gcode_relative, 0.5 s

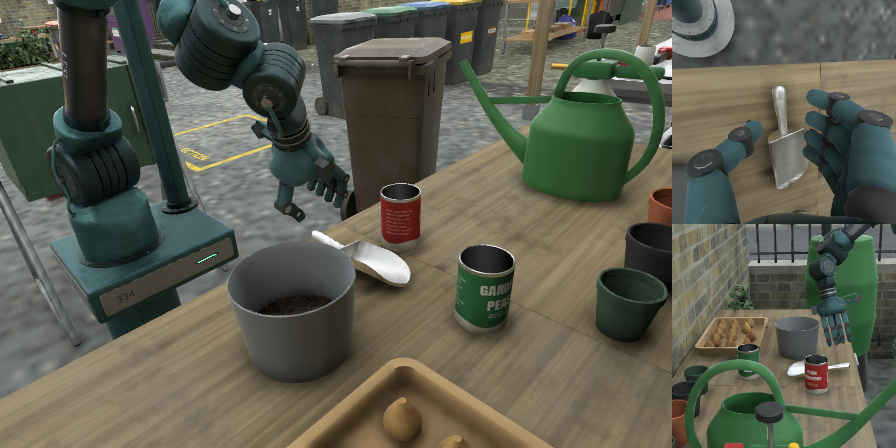R 409 231 940, -22 33 -92, 4 94 33, 42, tips 0 -32 145, 35 29 146, 12 29 146, -12 29 146, -35 29 146. Camera 966 -201 1278, -66 57 -48, 68 73 -7

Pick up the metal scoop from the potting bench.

G91 G1 X1.0 Y1.0 Z-17.9 A0.3 B-0.1 C1.0 S42.6
